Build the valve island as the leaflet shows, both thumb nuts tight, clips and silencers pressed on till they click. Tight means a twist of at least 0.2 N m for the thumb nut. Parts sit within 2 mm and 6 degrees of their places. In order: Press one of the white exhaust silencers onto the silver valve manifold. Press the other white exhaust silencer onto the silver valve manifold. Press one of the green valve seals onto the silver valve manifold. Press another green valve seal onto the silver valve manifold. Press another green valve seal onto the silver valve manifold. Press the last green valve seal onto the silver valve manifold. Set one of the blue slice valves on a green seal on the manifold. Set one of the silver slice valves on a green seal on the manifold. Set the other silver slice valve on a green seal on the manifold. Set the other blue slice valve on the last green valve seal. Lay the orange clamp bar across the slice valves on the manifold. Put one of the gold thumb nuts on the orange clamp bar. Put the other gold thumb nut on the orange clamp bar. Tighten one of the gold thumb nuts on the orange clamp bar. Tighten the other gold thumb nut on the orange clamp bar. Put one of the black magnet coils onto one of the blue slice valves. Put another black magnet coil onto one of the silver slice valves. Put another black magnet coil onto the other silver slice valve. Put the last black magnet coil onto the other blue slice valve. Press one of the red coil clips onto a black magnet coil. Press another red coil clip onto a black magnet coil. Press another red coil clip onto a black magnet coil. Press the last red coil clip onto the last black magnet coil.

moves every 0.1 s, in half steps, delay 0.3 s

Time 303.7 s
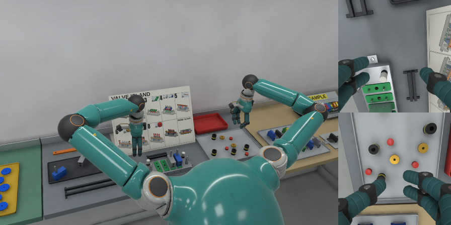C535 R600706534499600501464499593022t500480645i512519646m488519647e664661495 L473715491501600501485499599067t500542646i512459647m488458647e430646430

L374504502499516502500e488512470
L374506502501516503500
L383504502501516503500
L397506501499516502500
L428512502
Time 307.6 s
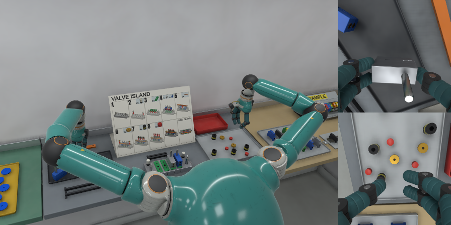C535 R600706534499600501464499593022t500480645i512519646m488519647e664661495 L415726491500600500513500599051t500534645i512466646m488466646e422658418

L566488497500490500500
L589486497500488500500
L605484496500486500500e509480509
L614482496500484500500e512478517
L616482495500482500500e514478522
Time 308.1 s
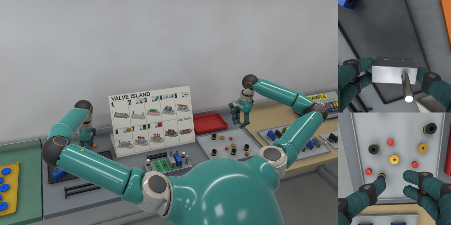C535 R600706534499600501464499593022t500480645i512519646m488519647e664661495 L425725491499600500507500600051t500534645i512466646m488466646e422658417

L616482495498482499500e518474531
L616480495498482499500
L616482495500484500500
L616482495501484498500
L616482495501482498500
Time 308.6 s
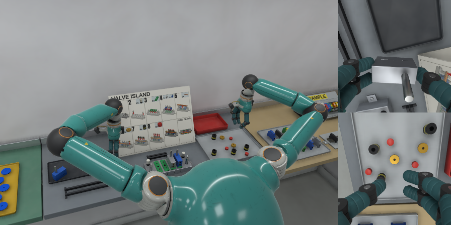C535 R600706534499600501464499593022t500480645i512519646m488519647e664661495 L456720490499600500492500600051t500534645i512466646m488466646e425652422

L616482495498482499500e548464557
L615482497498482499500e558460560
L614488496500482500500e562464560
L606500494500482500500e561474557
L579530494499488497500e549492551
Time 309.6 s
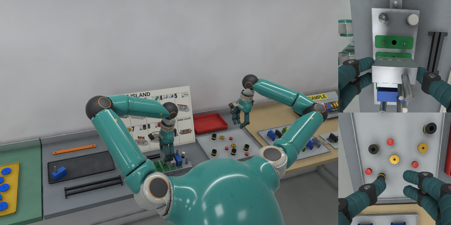C535 R600707534499600501464499593022t500480645i512519646m488519647e664661495 L509722488498600499465500594051t500534645i512466646m488466646e449639451

L500500500
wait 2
L500504500501500498500
L500508500
L498510499
L500510500
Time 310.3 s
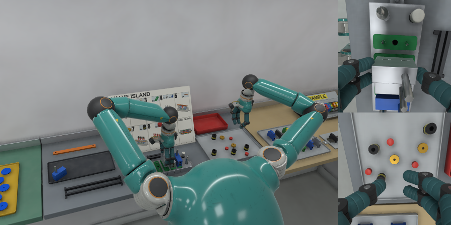C535 R600706534499600501464499593022t500480645i512519646m488519647e664661495 L510725488499600500465500594051t500534645i512466646m488466646e450641453

L501514498
L501516498
L500510500
hold
L500500500
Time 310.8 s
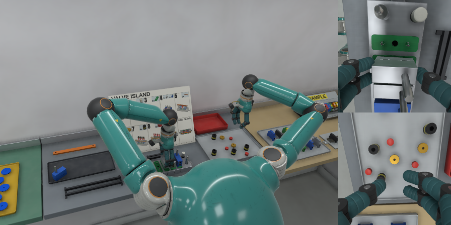C535 R600706534499600501464499593022t500480645i512519646m488519647e664661495 L510728488499600500465500594051t500534645i512466646m488466646e450643454

hold
Lt500490498i500508499m500508499
Lt500497500i500503500m500503500
L500498500t500501500i500499500m500499500
Lt500502500i500498500m500498500
Lt500503500i500497500m500497500
Lt500504500i500496500m500496500
L500496500t500506500i500495500m500495500
L500480500
L496460500
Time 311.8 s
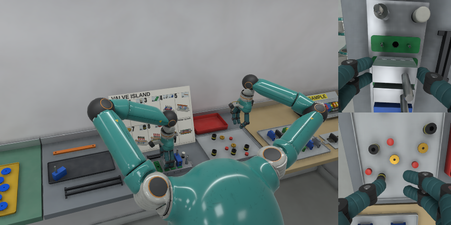C535 R600706534499600501464499593022t500480645i512519646m488519647e664661495 L510730487499600500465500594057t500537645i512463646m488463647e450643454

L479438497
L459426493500504500500i500499500
L423446489498518499500e449494432
L393474485498532499500
L377494482500536500500
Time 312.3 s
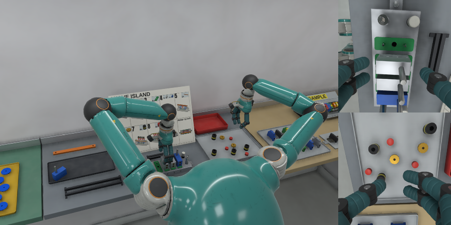C535 R600706534499600501464499593022t500480645i512519646m488519647e664661495 L507719487499600500466500594066t500542645i512459646m488459647e448640450

L374504480499534502500
L371506481499532502500
L373504482500532500500e459532415
L374504480500532500500
L374504480501532503500
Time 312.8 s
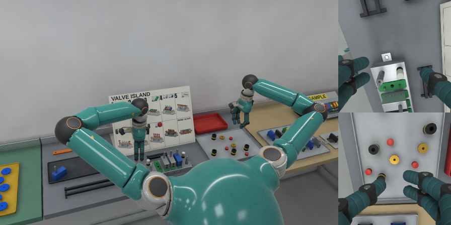C535 R600706534499600501464499593022t500480645i512519646m488519647e664661495 L477714482500600500493500600067t500543645i512459646m488459646e430646429

L373506482501532503500
L373504482499532502500
L373504482499532502500
L375504483499532502500
L373504482500532500500
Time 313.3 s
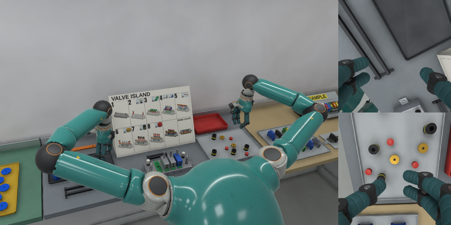C535 R600706534499600501464499593022t500480645i512519646m488519647e664661495 L442716477501600500522500597067t500543645i512459646m488459646e422655407

L373504482502532501500
L382504482501530503500
L399506484499526502500e501496507
L431512491499518502500e500498509
L463516498501510503500e499502506
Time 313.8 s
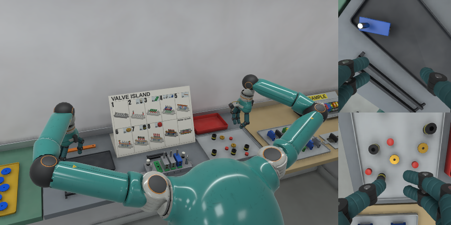C535 R600706534499600501464499593022t500480645i512519646m488519647e664661495 L408717472501600500549499587067t500543645i512459646m488459646e420660398

L485514499
L497504501500502500500
hold
hold
L502520501
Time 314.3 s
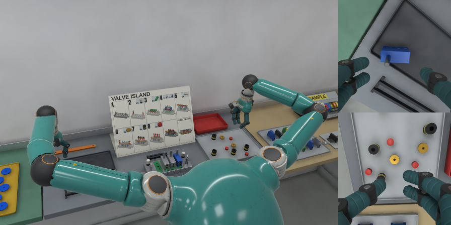C535 R600706534499600501464499593022t500480645i512519646m488519647e664661495 L395720469500600500559500581067t500543645i512459646m488459646e420660400

L502542501502500501500
L500558500
L500562500
L502552501
L500536500
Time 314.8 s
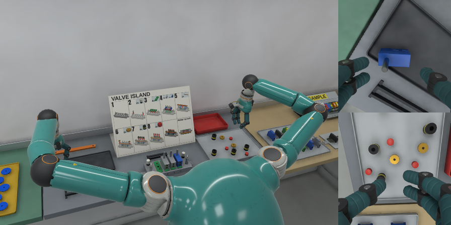C535 R600706534499600501464499593022t500480645i512519646m488519647e664661495 L395726470500600500560500580067t500543645i512459646m488459646e420661400

L500518500
L500506500
hold
hold
Lt500496500i500504500m500504500
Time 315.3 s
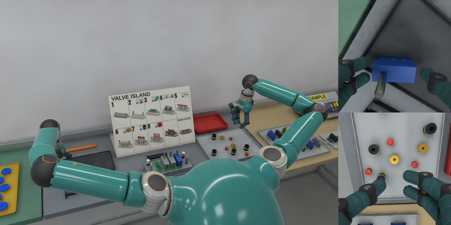C535 R600706534499600501464499593022t500480645i512519646m488519647e664661495 L395736470500600500559500580067t500543645i512459646m488459646e419663401

L500502500t500495500i500505500m500505500
Lt500495500i500505500m500505500
Lt500495500i500505500m500505500
Lt500495500i500505500m500505500
Lt500495500i500505500m500505500
Lt500498500i500501500m500501500
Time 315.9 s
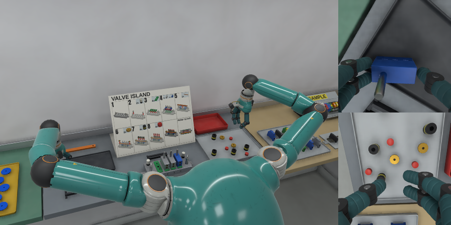C535 R600706534499600501464499593022t500480645i512519646m488519647e664661495 L395736470500600501559500580057t500538645i512463646m488463647e419663401

L500496500t500493499i500505499m500505499
L500478500t500488497i500509498m500509498
L500460500t500486497i500510498m500510498
L500452500t500486497i500511498m500511498
L500458500
L500476500
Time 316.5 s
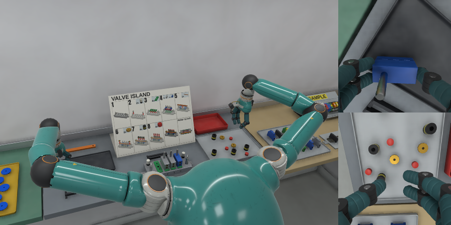C535 R600706534499600501464499593022t500480645i512519646m488519647e664661495 L395733470500600500559500580051t500535645i512466646m488466646e419663400

hold
L500498500
hold
L504498502499502502500
L519496503499512502500
L539492506500522500500
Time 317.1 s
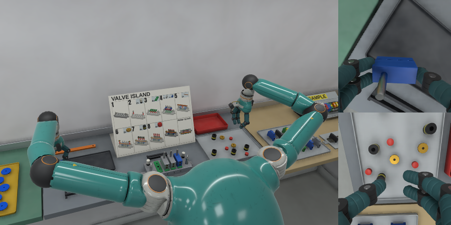C535 R600706534499600501464499593022t500480645i512519646m488519647e664661495 L395726470500600501559499580051t500534645i512466646m488466646e419662399

L567486509501538498500
L592480512500552500500
L607478515498560499500
L615476516498566499500e505484513
L617474515499568497500e505480521
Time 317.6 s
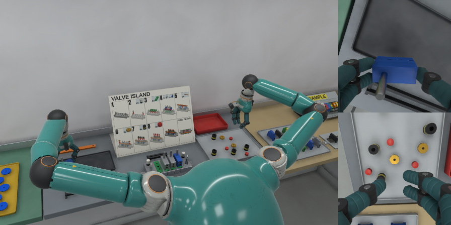C535 R600706534499600501464499593022t500480645i512519646m488519647e664661495 L406724471500600501576500565051t500534645i512466646m488466646e420661398

L619474516499568497500
L617476515498566499500
L619476516498568499500
L617476515498568499500
L619476516499568497500e520468563
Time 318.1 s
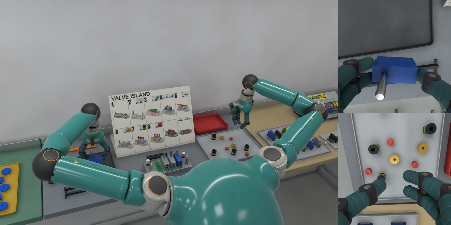C535 R600706534499600501464499593022t500480645i512519646m488519647e664661495 L434718475500600500599500515051t500534645i512466646m488466646e421657402

L619476516499566497500e526464569
L619474516500566500500e533466574
L619476516500568500500e538468577
L615478516499568497500e546470578
L603482513499572497500
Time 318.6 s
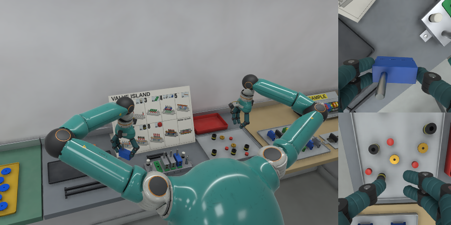C535 R600706534499600501465499593022t500480645i512519646m488519647e664661495 L469711480499600499585501448051t500534645i512466646m488466646e425650418

L586496511500568500500
L567524509500544500500
L552550508
L531566504e514514534
L511566501501500498500
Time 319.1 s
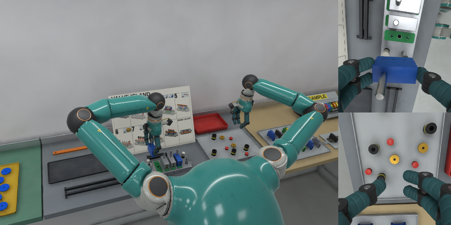C535 R600706534499600501464499593022t500480645i512519646m488519647e664661495 L497708484498600500538501407051t500534645i512466646m488466646e437643439

L501556498
L498540499
L499520502
L500506500
hold
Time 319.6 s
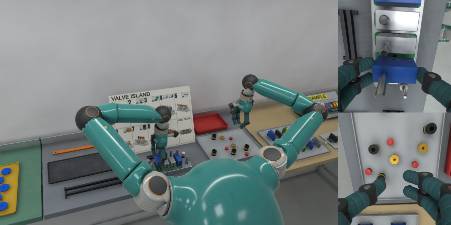C535 R600706534499600501464499593022t500480645i512519646m488519647e664661495 L502724485498600500535501406051t500534645i512466646m488466646e441648448

hold
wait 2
L500502500
L500506500501500498500
L500510500
L500510500
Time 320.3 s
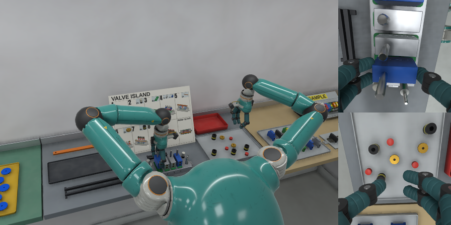C535 R600706534499600501464499593022t500480645i512519646m488519647e664661495 L502725485498600500535501406051t500534645i512466646m488466646e440649449

L501514498
L501516498
L500510500
hold
hold
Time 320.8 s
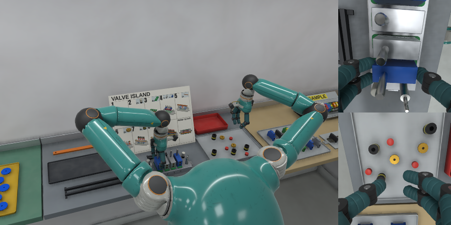C535 R600706534499600501464499593022t500480645i512519646m488519647e664661495 L502729485499600501535501406051t500534645i512466646m488466646e440651450

Lt500493499i500505499m500506499
Lt500501500i500501500m500501500
L500498500t500502500i500499500m500498500
Lt500502500i500497500m500497500
Lt500503500i500496500m500496500
L500496500t500505500i500495500m500495500
L500480500t500504500
L497460501e501476485
L479440507
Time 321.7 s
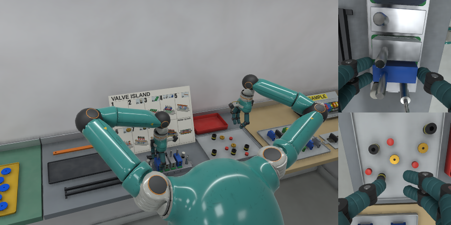C535 R600706534499600501464499593022t500480645i512519646m488519647e664661495 L502729485499600501535501406058t500538645i512463646m488463646e440651450

L459430511500494500500
L452452512500464500500
L448482515500434500500
L435506519497420501500e478500467
L417514524500416500500e477506464
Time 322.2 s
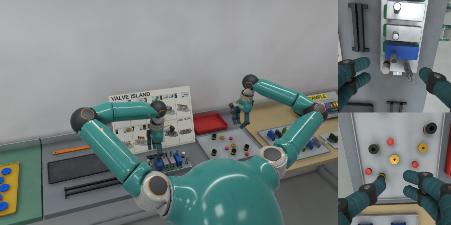C535 R600706534499600501464499593022t500480645i512519646m488519647e664661495 L497716486500600501539501408064t500541645i512460646m488460646e438647444

L407518526500416500500e475512465
L405518525500418500500
L405518525499418502500
L405518525499416502500
L404518526501416503500
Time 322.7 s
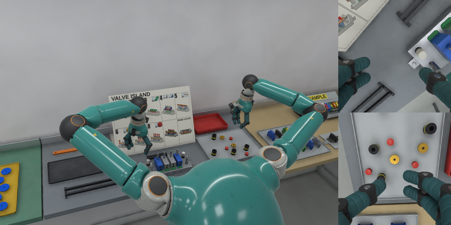C535 R600706534499600501465499593022t500480645i512519646m488519647e664661495 L476718492500600500592500461064t500541645i512460646m488460646e432648435

L404518526501418503500e493506488
L407518526502418501500
L407516526502416501500
L405518525499416502500
L404520526499418502500
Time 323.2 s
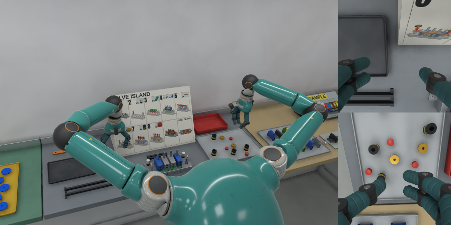C535 R600706534499600501464499593022t500480645i512519646m488519647e664661495 L450723499500600499593500537064t500541645i512460646m488460646e427652429

L407520526502418501500e503512521
L407518526502416501500
L406516527501416503500
L407518526501418503500
L415516523501422503500
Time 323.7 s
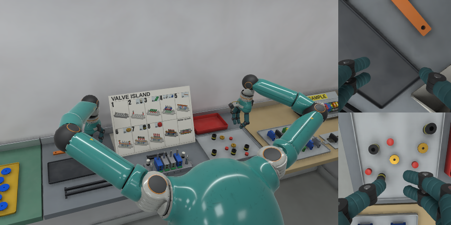C535 R600706534499600501464499593022t500480645i512519646m488519647e664661495 L424728505501600500539500592064t500541645i512460646m488460646e427656432

L426516519501432503500
L451520514501456503500
L474522507500480500500
L489514504
hold
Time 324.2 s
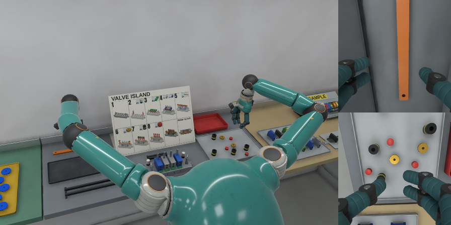C535 R600706534499600501464499593022t500480645i512519646m488519647e664661495 L402732511501600500470500595064t500541645i512460646m488460646e430663442

hold
hold
hold
Lt500505501i500495501m500495501
Lt500516503i500484503m500484503
Lt500525502i500478502m500478502
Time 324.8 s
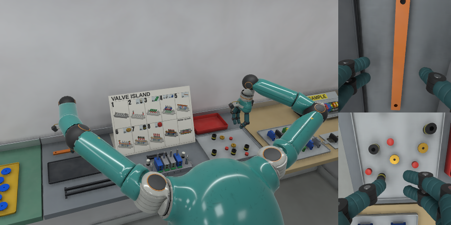C535 R600706534499600501464499593022t500480645i512519646m488519647e664661495 L400735512501600500465500594064t500541645i512460646m488460646e430666445

Lt500527499i500473499m500473499
Li500481497m500481497
Lt500509498
Lt500503499i500496499
hold
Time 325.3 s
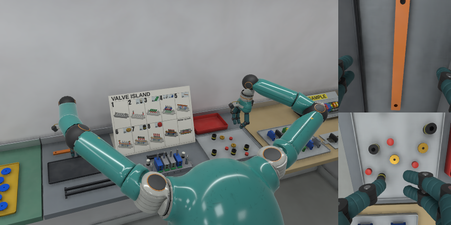C535 R600706534499600501464499593022t500480645i512519646m488519647e664661495 L400735512501600500466500594120t500570647i512433648m488432648e430666445

Lt500496499i500505500m500504500
L500504500t500488500i500512500m500512500
L499508502t500489500i500511500m500512500
L498510504t500490500i500511500m500511500
L498508504t500493500i500511500m500511500
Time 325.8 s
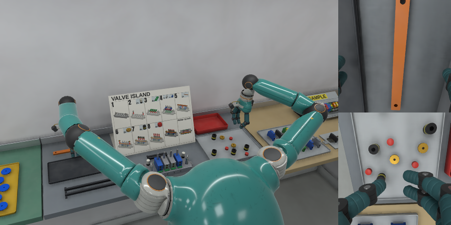C535 R600706534499600501464499593022t500480645i512519646m488519647e664661495 L400735512501600500466500594125t500572646i512430647m488430647e430666445

L499508502t500494500i500511500m500511500
L499508502501500503500t500494500i500511500m500511500
L499508502t500494499i500511497m500511496
L499508502t500493499i500511493m500512492
L499510502t500492500i500512487m500513486
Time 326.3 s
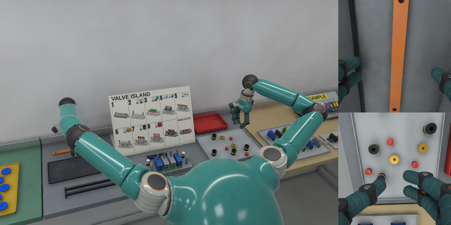C535 R600706534499600501464499593022t500480645i512519646m488519647e664661495 L399737513501600500466500594092t500557646i512448647m488449647e431668446

L500510504t500491498i500512487m500512488
L498514504t500491494i500511491m500511492
L499522502t500491490i500510496m500510497
L499528502t500489487i500508499m500506499
L501528503t500489490m500505500
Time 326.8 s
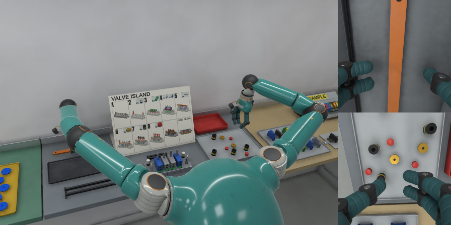C535 R600706534499600501464499593022t500480645i512519646m488519647e664661495 L399740514500600500466500594059t500545645i512468633m488469632e431669447

L500518500t500491494
L501508498t500493498
Lt500495500
Lt500495500
Lt500494500i500504500m500504500
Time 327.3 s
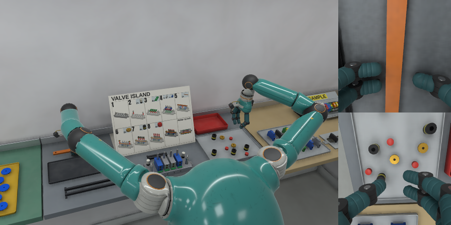C535 R600706534499600501464499593022t500480645i512519646m488519647e664661495 L399745514500600501466499594035t500530630i512477631m488478631e431672448

L500504500i500505500m500505500
L500506500t500496500i500505500m500505500
Lt500497500i500505500m500505500
Lt500497500i500505500m500505500
Lt500497500i500505500
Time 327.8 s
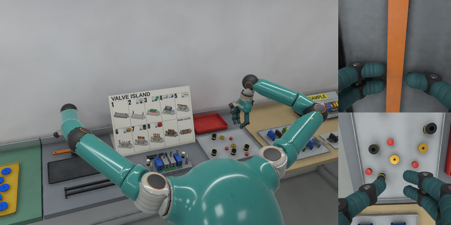C535 R600706534499600501464499593022t500480645i512519646m488519647e664661495 L399745514500600500466499594022t500521629i512482630m488482630e431672448

Lt500496500i500505500m500504500
Lt500498499i500502499m500502499
Lt500491495i500507496m500507496
Lt500485490i500512493m500512493
Lt500483490i500513493m500513493
Lt500483490i500515493m500515493
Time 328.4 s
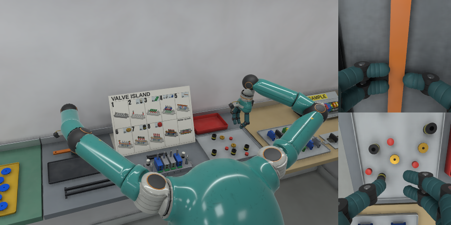C535 R600706534499600501464499593022t500480645i512519646m488519647e664661495 L399745514500600501466499594015t500518629i512486631m488486630e431672447

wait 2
Li500515492
hold
L499504502
L499496502
L499488502
L499478502
L500474500e504482497
L501472498e502482501
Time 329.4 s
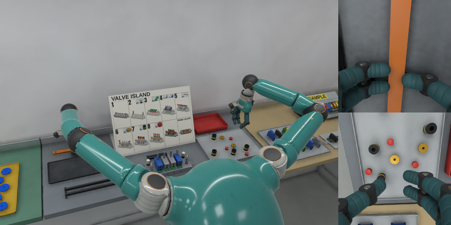C535 R600706534499600501464499593022t500480645i512519646m488519647e664661495 L399745514500600500466500594012t500517629i512487630m488487630e431672448

L500474500e503486499
L500484500
hold
hold
L500500500
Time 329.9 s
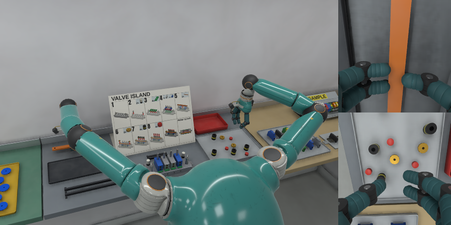C535 R600706534499600501464499593022t500480645i512519646m488519647e664661495 L399739514500600501466499594012t500517629i512487630m488487630e431668447

L500496500
L503480499
L506460496
L527444486
L550438476
L577450462
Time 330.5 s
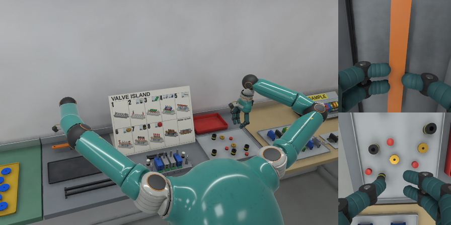C535 R600706534499600501464499593022t500480645i512519646m488519647e664661495 L399737514500600500466500594012t500517629i512487630m488487630e431667447

L593470452
L603482448
L609482447e491470442
L612482448e496472454
L614484454e500478469
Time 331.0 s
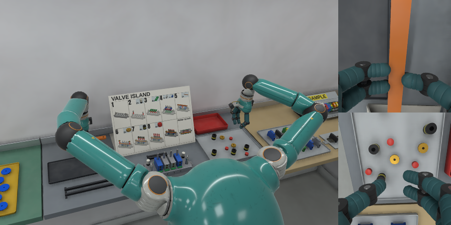C535 R600706534499600501464499593022t500480645i512519646m488519647e664661495 L415724506499600501466499594012t500517629i512487630m488487630e428655433

L615484461e503482484
L617484466e510478498
L620486474499500497500
L623486481
L622486484
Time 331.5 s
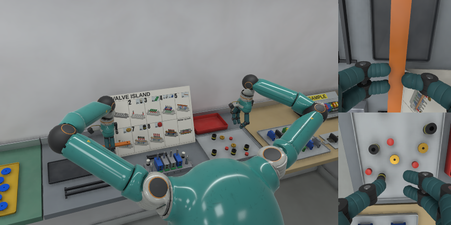C535 R600706534499600501464499593022t500480645i512519646m488519647e664661495 L445719493499600501466499594012t500517629i512487630m488487630e427648422

L622486487499498497500e540464546
L622486489e549462553
L623488490499500497500e557462557
L622488489e560470559
L619490490e558486564
